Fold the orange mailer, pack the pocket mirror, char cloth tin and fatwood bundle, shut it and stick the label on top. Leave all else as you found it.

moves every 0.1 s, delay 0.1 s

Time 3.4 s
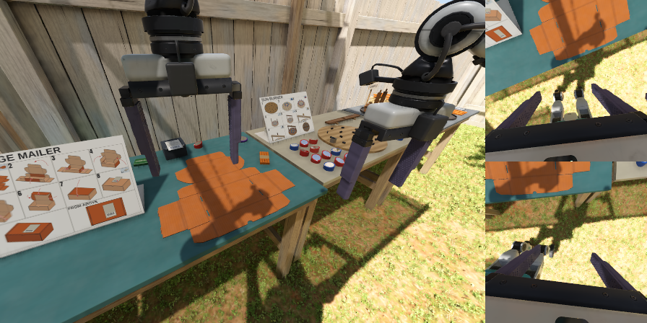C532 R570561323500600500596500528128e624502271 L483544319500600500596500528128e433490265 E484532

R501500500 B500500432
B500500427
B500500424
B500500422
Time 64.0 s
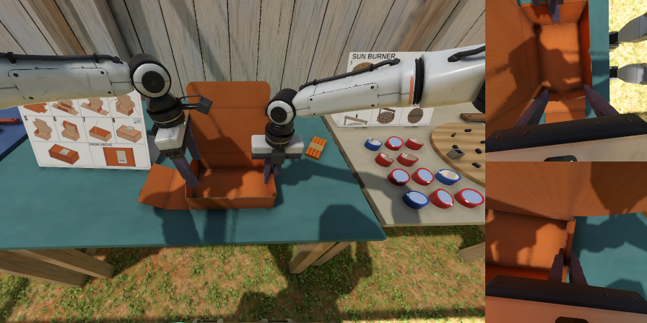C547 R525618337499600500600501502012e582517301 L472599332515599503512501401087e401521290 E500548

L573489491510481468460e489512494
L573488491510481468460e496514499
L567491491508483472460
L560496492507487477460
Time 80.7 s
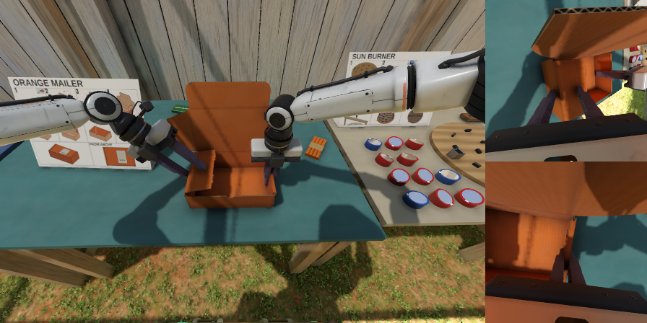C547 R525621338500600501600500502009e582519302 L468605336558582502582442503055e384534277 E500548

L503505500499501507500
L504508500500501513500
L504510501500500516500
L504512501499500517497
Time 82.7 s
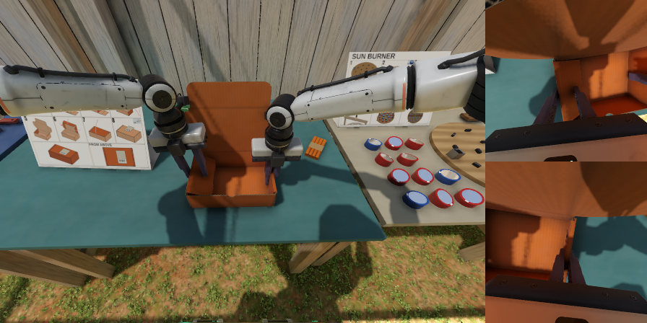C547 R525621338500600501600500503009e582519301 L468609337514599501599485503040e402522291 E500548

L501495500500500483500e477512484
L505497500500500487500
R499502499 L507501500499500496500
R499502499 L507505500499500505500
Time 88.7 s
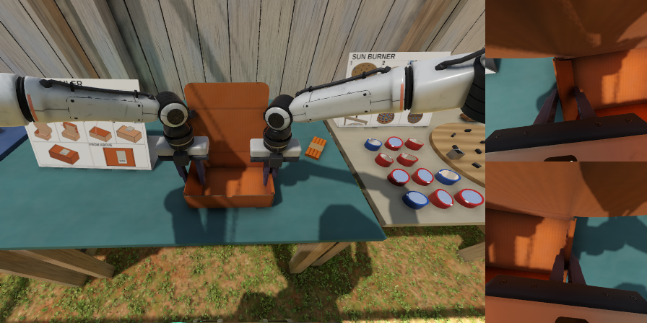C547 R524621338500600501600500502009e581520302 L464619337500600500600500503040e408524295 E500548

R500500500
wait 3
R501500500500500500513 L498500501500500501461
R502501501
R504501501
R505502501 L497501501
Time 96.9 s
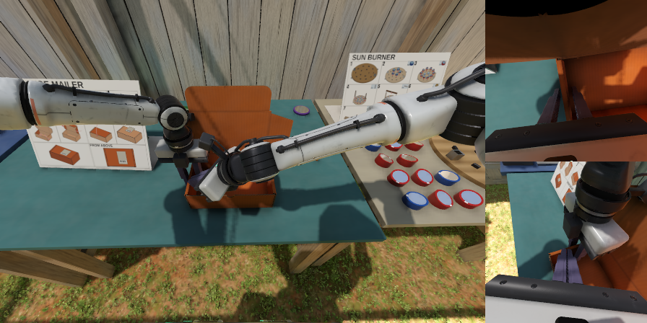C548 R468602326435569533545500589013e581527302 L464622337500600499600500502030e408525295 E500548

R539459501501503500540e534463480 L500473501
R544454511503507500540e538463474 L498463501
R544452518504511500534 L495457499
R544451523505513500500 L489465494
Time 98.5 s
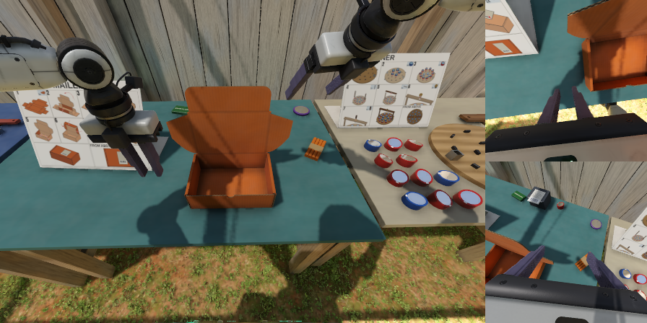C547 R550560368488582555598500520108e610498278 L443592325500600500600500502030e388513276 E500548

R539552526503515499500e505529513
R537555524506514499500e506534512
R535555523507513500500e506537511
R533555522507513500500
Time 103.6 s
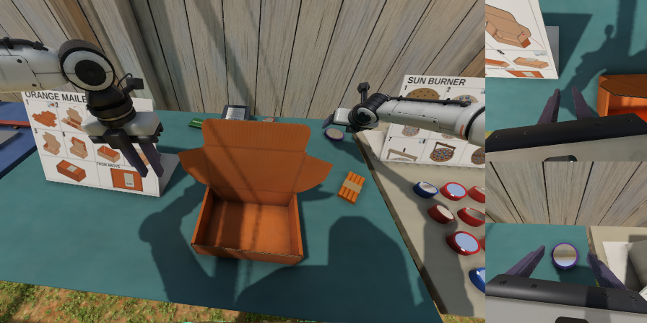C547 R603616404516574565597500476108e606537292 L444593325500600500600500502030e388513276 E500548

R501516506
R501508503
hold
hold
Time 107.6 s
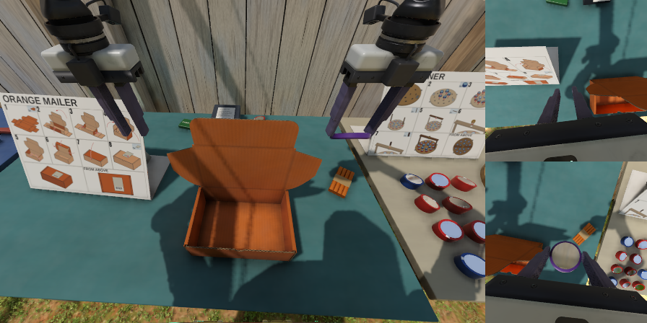C548 R565566335500600500600500501081e614504280 L441566334500600500600500502030e391504275 E500548

L501499500 B495500437
R500500500 B495501431
R500500499 L501500500 B495501427
B495500425
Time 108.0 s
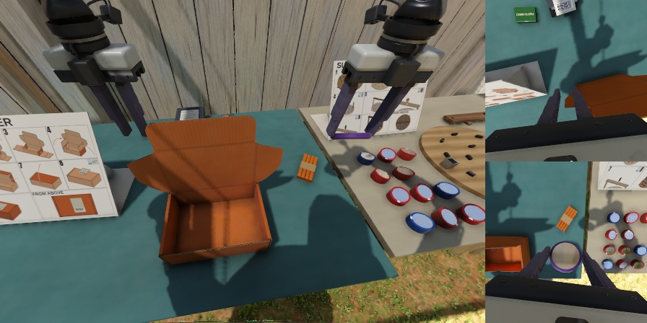C547 R566566335500600501600500501081e613504281 L441566334500600500600500502030e391504274 E500548

B494500426
R501500500 B494500430
B495500436
R499499500499500499500 B496500444
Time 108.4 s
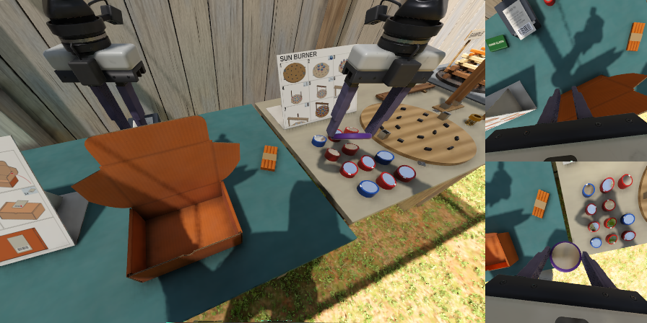C547 R566566334500600501600500501081e613504280 L441566334500600500600500502030e391504275 E500548

B497501454
L499500500 B498501466
R499500500 L498500500 B498500479
B499500491
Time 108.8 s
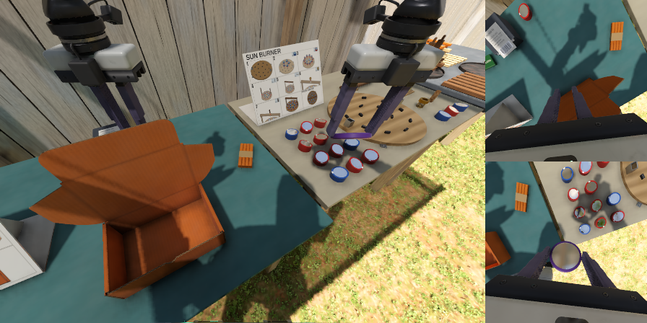C547 R566566335500600500600500501081e614504279 L441566334500600500600500502030e392504276 E500548

R499500501 L499500499
hold
R499500500
L500500500
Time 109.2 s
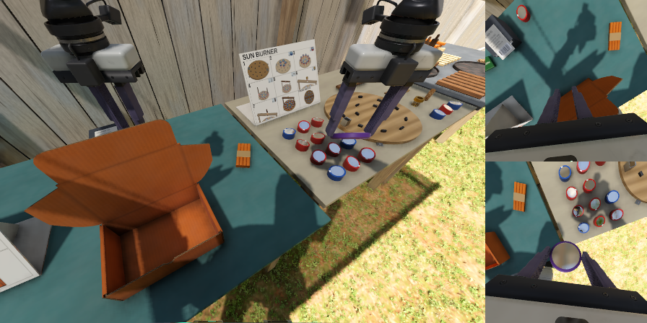C547 R565566335501600500600499501081e614504278 L441566334500600500600500502030e393504276 E500548

hold
hold
hold
R486504495502496502500
R469508490504491503500
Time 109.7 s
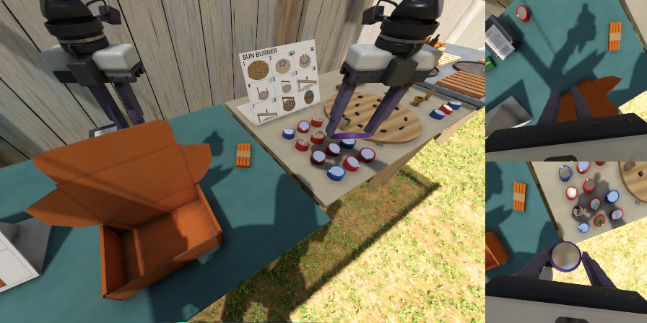C547 R565566335500600500600500501081e614504278 L440566334500600500600500502030e392504276 E500548

R453512486507487505500
R441515483508484507500e494500506
R436516480509482508500e490499509
R435516480509481508500e486501513
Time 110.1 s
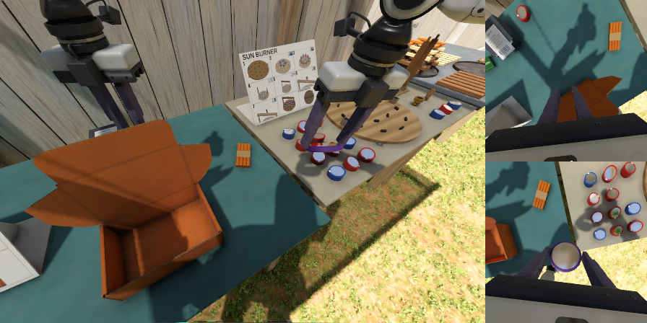C547 R546571329493599509598505519081e613505280 L440566334500600500600500502030e392504276 E500548

R435516480509482508500e482503516
R435516479509482508500e477502518
R434516479509481508500e472503520
R434515479509481508500e468504521
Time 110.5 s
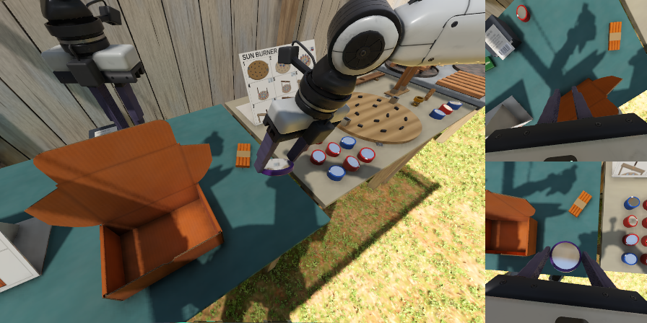C547 R518578320479596518588510546081e604505287 L440566334500600500600500502030e392504276 E500548

R434515479509482508500e464505521
R434515478509482508500e460507520
R434516478509481508500e456510519
R434516478509481508500e454513517
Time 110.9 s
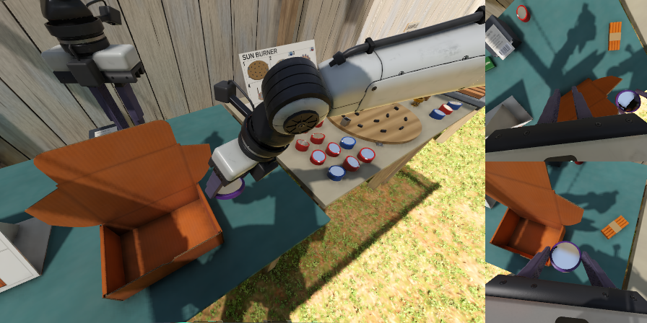C547 R493585311465591523573511567081e588507296 L440566334500600500600500502030e392504276 E500548

R434515478509481508500e452516514
R434515478509482508500e452519511
R435514478509482508500e453522508
R438514479509483508500e454523504
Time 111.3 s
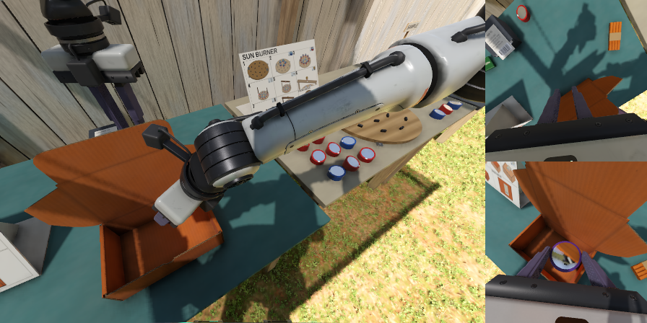C547 R461592300448582521547507588081e566513302 L440566334500600500600500502030e392504276 E500548

R451511484508486507500e465518501
R465508489505490505500
R482504495503495502500
R494501499
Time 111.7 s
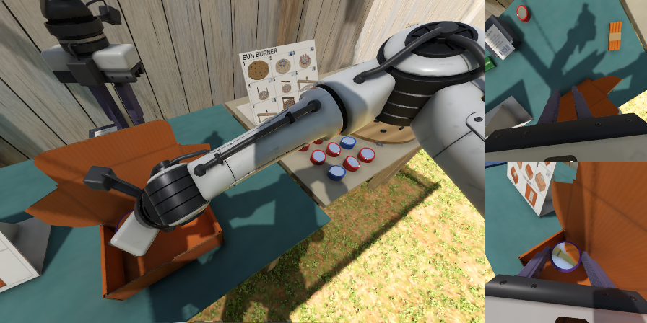C547 R440597292436575517527501596081e550521303 L440566334500600500600500502030e392504277 E500548

hold
hold
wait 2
R501500501
R501500502
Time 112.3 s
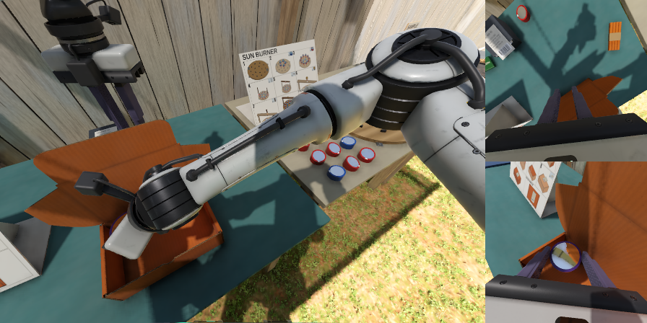C547 R438597292436575517526500597081e549522302 L440566334500600500600500502030e392504276 E500548

hold
hold
hold
R502514499
R503528499
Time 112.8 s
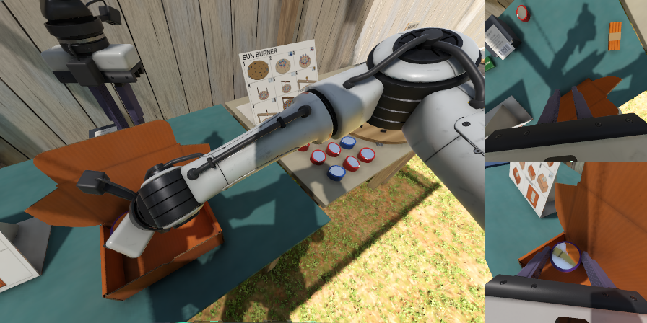C547 R439598292436575517526500597081e549522302 L440566334500600500600500502030e392504276 E500548

R502538500500500501500
R501542500
R501535499
R500525500e497517499
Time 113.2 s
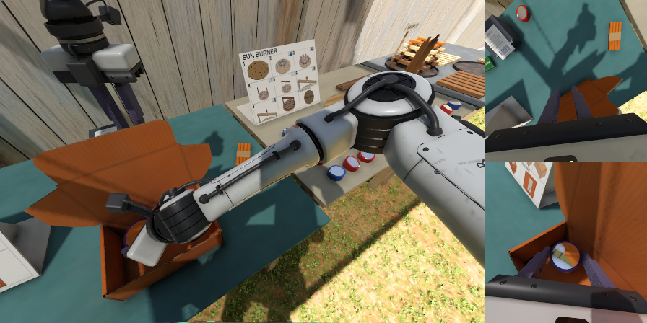C547 R439613292435574517526500597081e549535303 L440566334500600500600500502030e392504276 E500548

R500518500
R500514500
R501508500
hold
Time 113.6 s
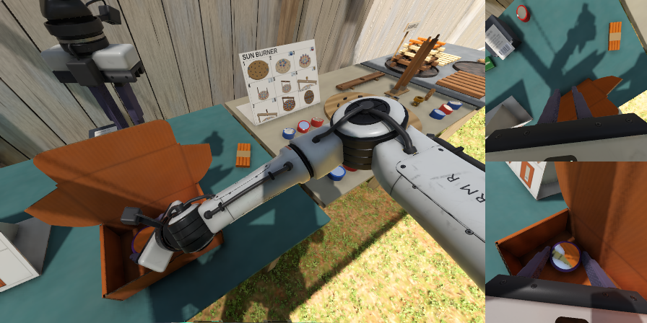C547 R439622292435574517526500597081e548541303 L440566334500600500600500502030e392504276 E500548

hold
R501502500500500499510 L500500500500500500540
L500500500500500500540
L500500500500500500540
L500500500500500500540
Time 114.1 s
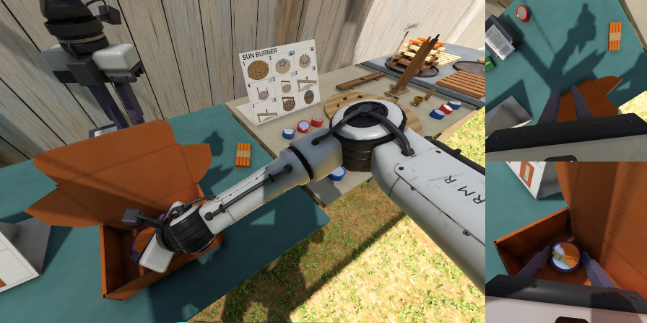C547 R439622292435574517526500597084e548542303 L440566334500600500600500502030e392504277 E500548

L500500500500500500540
L500500500500500500537
hold
hold
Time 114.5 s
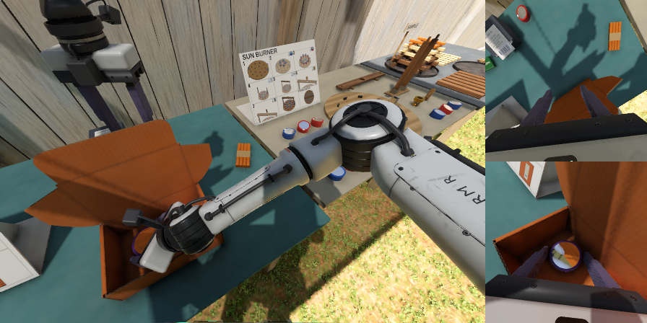C547 R440623292435574517526500597091e548542303 L441566334500600500600500502083e392504276 E500548

R500497500 L498501501500499500500
R500487500 L485505504503494502500
R500474500 L469511509505489505500
R499460500 L452517513508483507500
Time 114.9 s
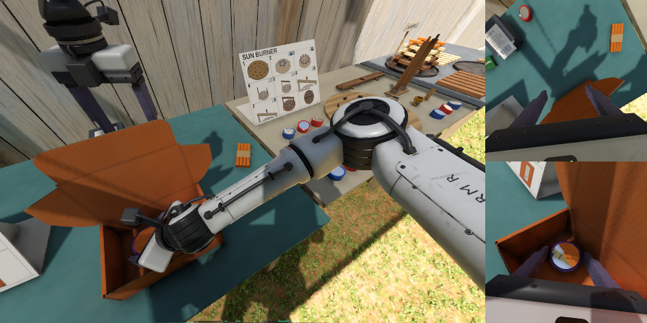C547 R439620292435574517526500597091e548540303 L438567335499600502600501506097e391505275 E500548

R501453501e504459499 L440522517510478509500e482509484
R507458502499499499500 L435523518511475509500e484509485
R516469503499499498500 L435522519512475510500e486510487
R532481508499498495500 L435523519513475511500e490512493
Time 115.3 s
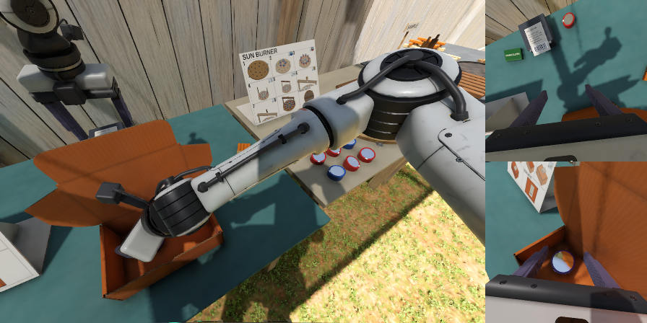C547 R440604292436574517526500597091e551524303 L417574340486598511594509532097e384509270 E500548

R548491512499497493500 L435524519513474511500
R560496515499497491500 L435525519512474511500e495519502
R566497516499497490500 L435527519512474511500
R569497517498496489500 L436529518512475510500
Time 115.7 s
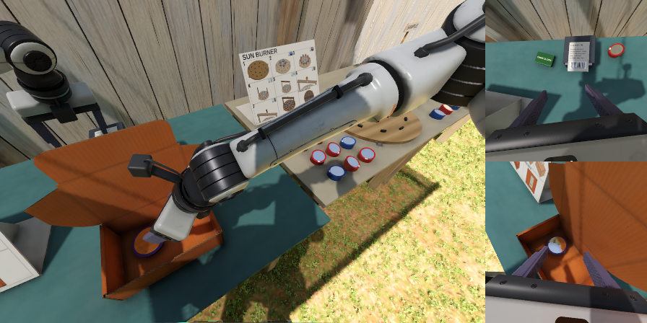C547 R460596297443581514522499598091e566512301 L385586349463591519569513571097e381516268 E500548

R570497517498496489500 L438530516512476510500e505522514
R570497516498496489500 L440531516512477510500e509524518
R570498516498497489500 L444531515511478510500
R570498517498497489500e547502478 L455525512509482508500
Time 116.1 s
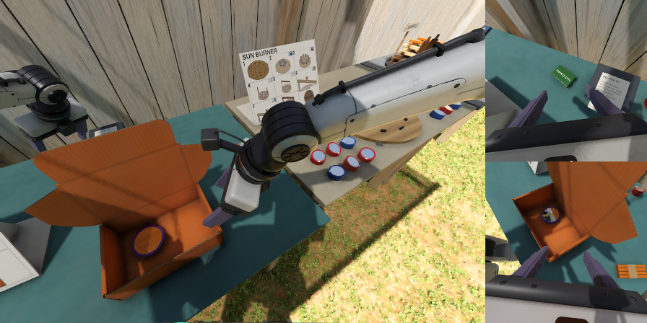C547 R490594305455589510516498599091e590506295 L357600356444581516536507593097e383525274 E500548

R571498517498496489500e541502476 L469518508507488506500
R571497517499496489500 L484509505504494503500
R571497517499497488500
R571497517498497488500e527504477
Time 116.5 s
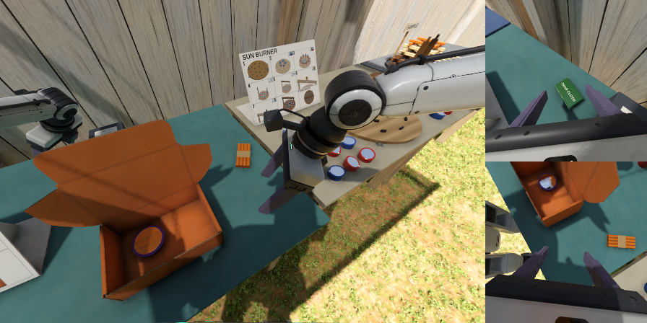C547 R520593312468594506511497599091e610508284 L343608359434575510516500599097e389532282 E500548

R571497518498497488500e524503477
R572497517498496488500e520504479
R572497517498496488500e517504481
R571496517499497489500e513503484
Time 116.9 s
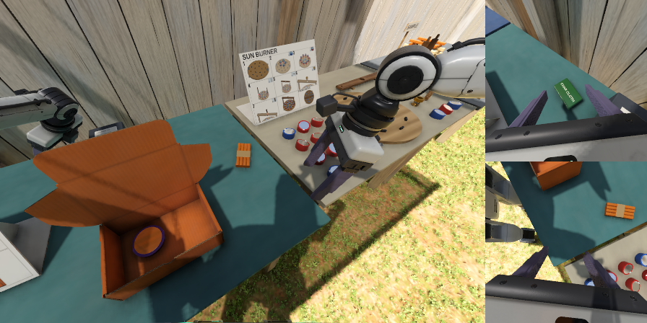C547 R550590319483598502505499600091e621510274 L343608360434575511516500599097e389532282 E500548

R568496517499497489500e510502487
R556497513499498490500
R540499510499499492500
R522500506
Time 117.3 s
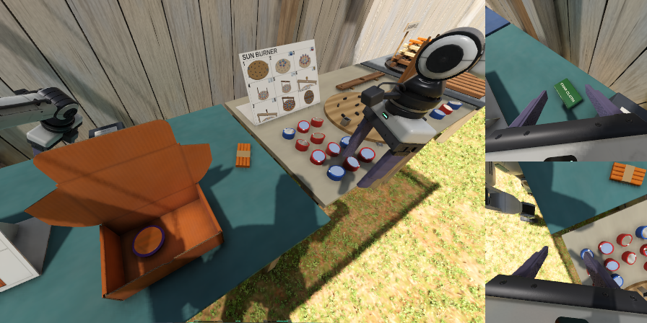C547 R578589326496600500500500600091e626511267 L343608360434574511516500599097e389532282 E500548

hold
hold
hold
L494510500500499500500
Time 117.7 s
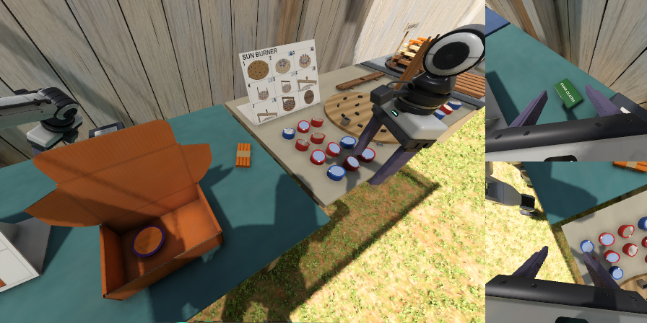C547 R583588328499600500500500600091e627512267 L343608360434575511516500599097e389532282 E500548

L488521500500498500500
L486528501500498500500
L488528502
L491523501
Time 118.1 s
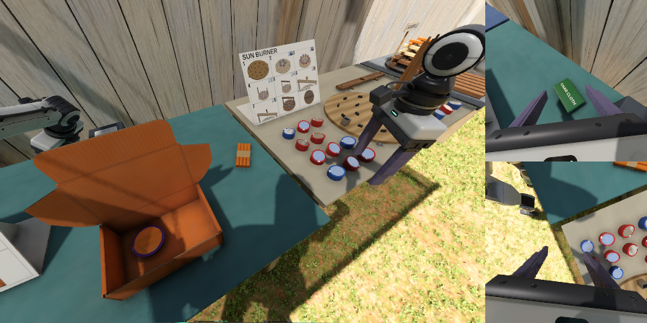C547 R583589328500600500500500600091e627512267 L339615360434575509514500599097e391538284 E500548

L493516501
L497508501
hold
hold
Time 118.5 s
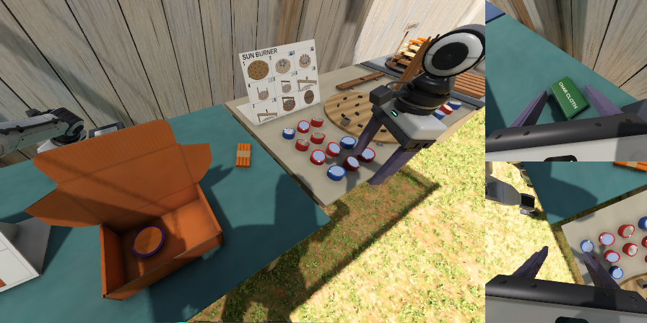C547 R583589328500600500500500600091e627512267 L336623360434575509514500599097e395544286 E500548

L500500500500499501500
hold
L500500500500500500500
hold
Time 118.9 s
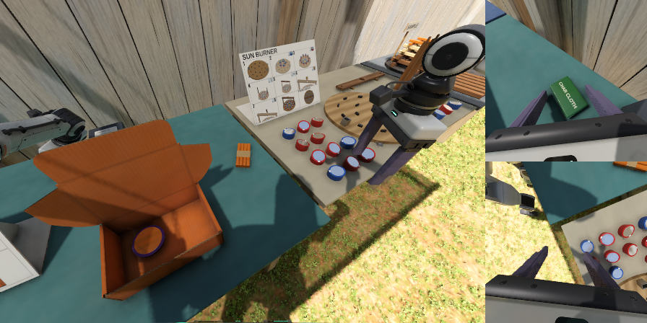C547 R583589328500600500500500600091e627512267 L336623360433574509513500599097e395544287 E500548

hold
L500500500500500500460
L500500500500500500460
L500500500500500500460
hold
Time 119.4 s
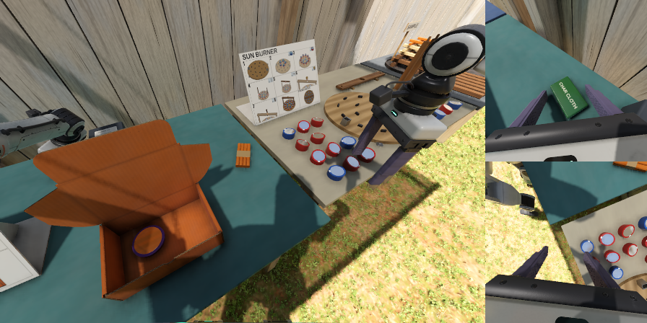C547 R583589328500600500500500600091e627512267 L335623360434574509513500599097e395544286 E500548

L500500500500500500474
hold
hold
hold
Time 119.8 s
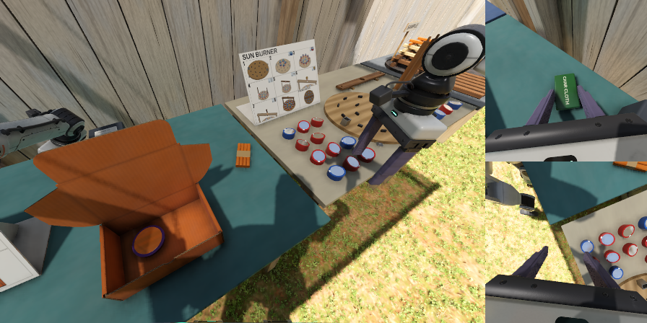C547 R583589328500600500500500600091e627512267 L335623360434574509513500599058e395544286 E500548

L500501500500500500490
hold
R500500498 L501498500
R500500487500499500500 L503487500
R500500476e513511484 L506472499
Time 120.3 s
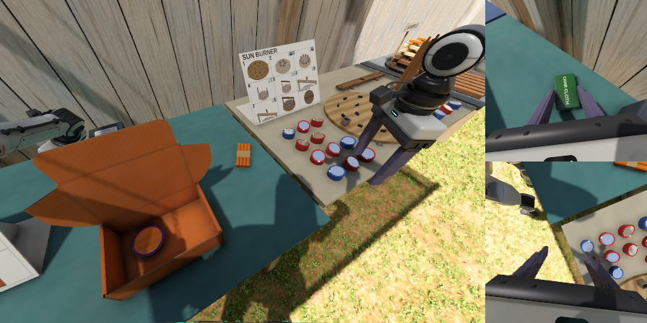C547 R583589327500600500500500600091e627512267 L336623360434574509513500599057e395544286 E500548

R501499472 L515457495500501499500
R501500474 L525448492499502499500e481462481
R500500484 L532447485498505497500e479461476
L537450479497508496500
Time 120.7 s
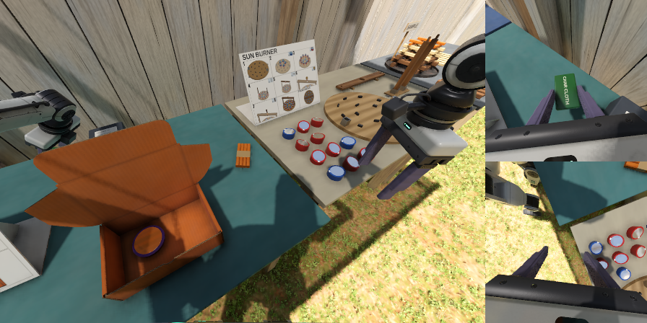C547 R583589317500600500499500600091e632516259 L342606359434575511515500599057e387532280 E500548

L539453476496509495500
L539453475496510495500
L540453475496510495500
L540453475496510495500e492485479
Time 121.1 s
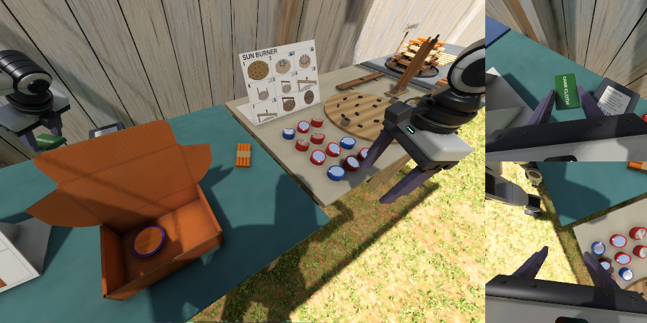C547 R583589315500600500499500600091e633516259 L359585349441579517529502596057e378521266 E500548

L541453475496510495500e495484482
L541453475496510495500
L541454474496510495500
L542456473496511495500
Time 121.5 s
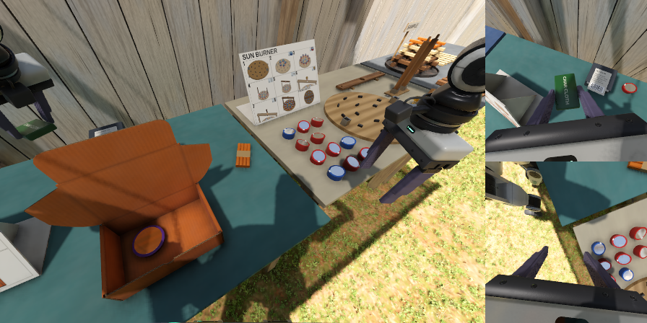C547 R583589315500600500499500600091e633516259 L377564338450584522544503590057e375515258 E500548

L544458471496512496500
L546462468495514496500e504481493
L548468464494515495500e505477490
L549473461494516495500e505479490
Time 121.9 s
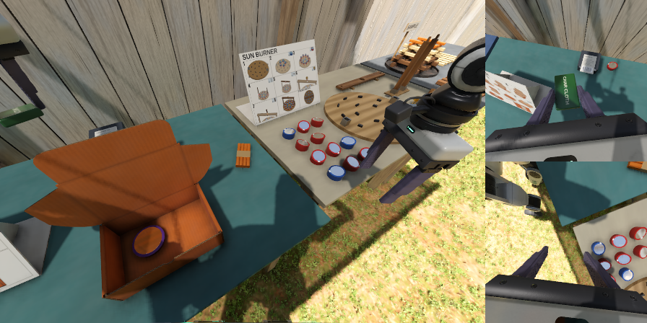C547 R583589315500600500499500600091e633516259 L396545325460588526561504579057e376508254 E500548

L550479458494518495500e505484493
L551485456493519495500e505487495
L552494456492520495500e506488498
L553504458492521495500e507488501
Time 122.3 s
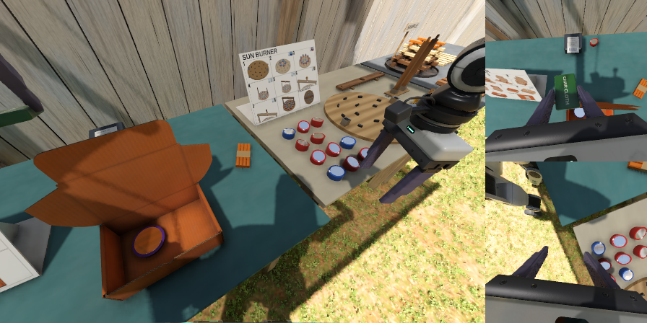C547 R583589315500600500499500600091e633516259 L417536308472592528579505561057e377501250 E500548

L552517465491521495500e507491506
L549529473490519495500e508495512
L545542483489517495500e508500519
L541552492489516495500e509504525
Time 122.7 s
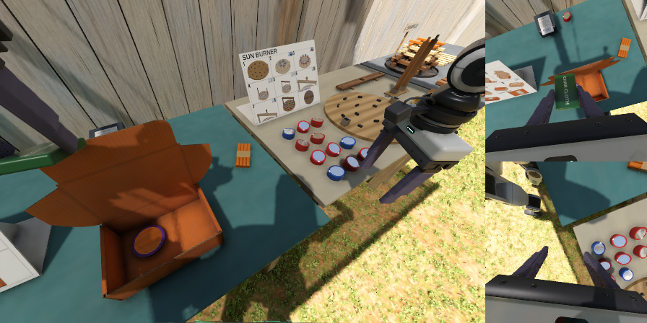C547 R583589315500600500499500600091e633516259 L439542293485596524594506534057e381497252 E500548

L535559499489513495500e508511530
L530561504490511495500e509519534
L528561507491510495500e511522535
L526559507492510496500e513520533
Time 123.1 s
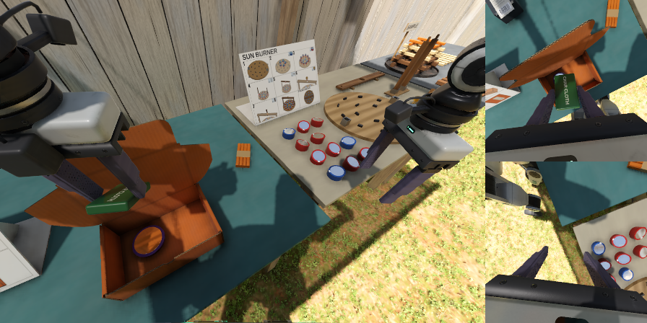C547 R583589315500600500499500600091e633516259 L454567291494599510599504513057e385501265 E500548

L521547506494508497500
L515533504496505497500
L508517502498503498500
L503506501
